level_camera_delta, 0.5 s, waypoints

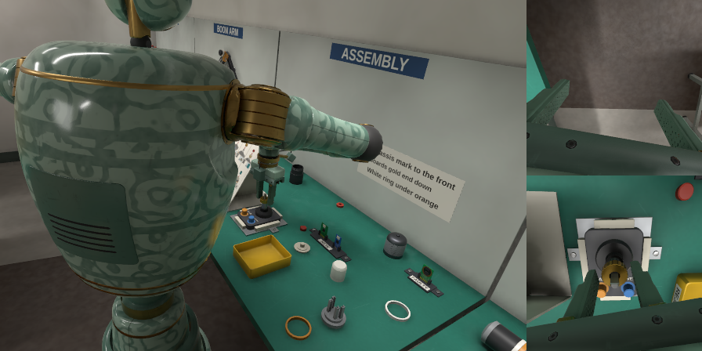R 47 538 941, 0 100 0, 67 -1 -74, 42. L -525 443 1103, -1 100 0, -98 -1 -18, 110. Base. Camera 623, 3 44 90, 100 -8 0

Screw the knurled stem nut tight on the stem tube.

R500501500500456500477 L500500500 B500500500
